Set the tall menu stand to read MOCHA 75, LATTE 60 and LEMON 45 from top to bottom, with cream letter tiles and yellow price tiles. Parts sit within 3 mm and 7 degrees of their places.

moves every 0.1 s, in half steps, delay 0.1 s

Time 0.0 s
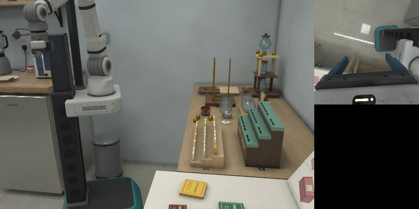C518 R382553534500600501483499599110e410466617

hold
B500500497
B500500488
B500500473
B500500456
R498500499 B500501440
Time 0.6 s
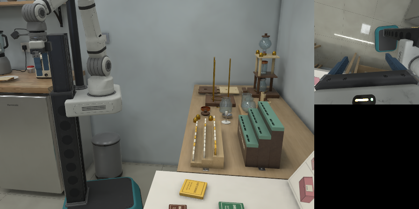C518 R380553534500600501486499599110e410466617

B500501425
R498500501 B500502413
B500503401
B500504392
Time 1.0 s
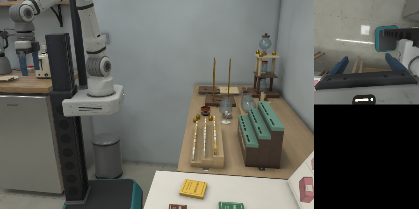C518 R365553538500600501501499600110e407466615

R500500500500502500500 B500505387
B500507385
R498500501 B500509387
B501510391
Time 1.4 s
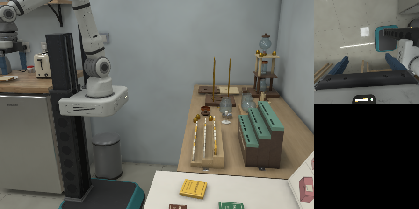C518 R343553547500600501524499597110e402466613

B501512399
B500515411
R501500502 B500516423
R502500499 B500517437
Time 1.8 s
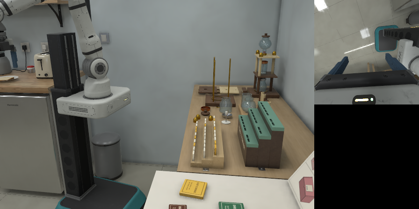C518 R326553559500600500542499591110e397466612

B500519453
R502500501500498500500
B503520483
R501500496 B511521498
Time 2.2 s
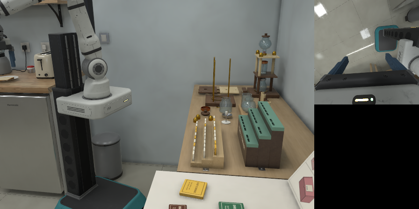C518 R322553563500600500549499587110e395466611

B523521511
B533519518
R505500497 B542518525
B548517535
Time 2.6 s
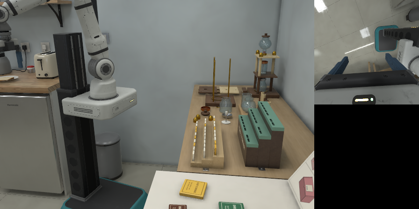C518 R337553554500600500543499590110e405466607

B552517543
B554515545
B553514546
B550513546
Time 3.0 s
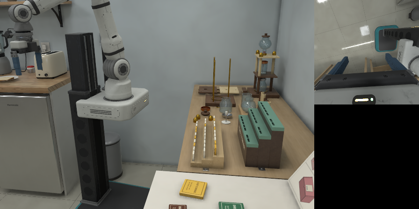C518 R369553537500600501531499595110e429466600

B543512542
B535512535
B526512525
B515512513
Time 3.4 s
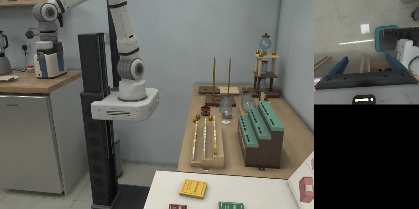C518 R397553525500600501519499598110e450466594

R496500501
hold
hold
hold
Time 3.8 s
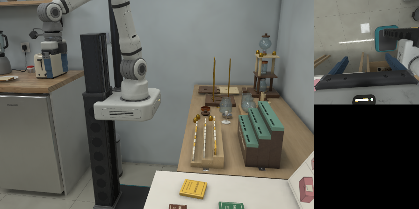C518 R399553524500600501518499598110e454466593

hold
hold
hold
hold
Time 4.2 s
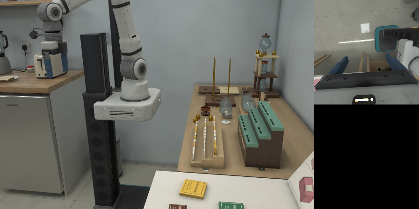C518 R400553524500600501518499598110e454466593

R513502498500496500460 B500500500
R530506497500490500460
R561510491500482500460
R585514488500474500460
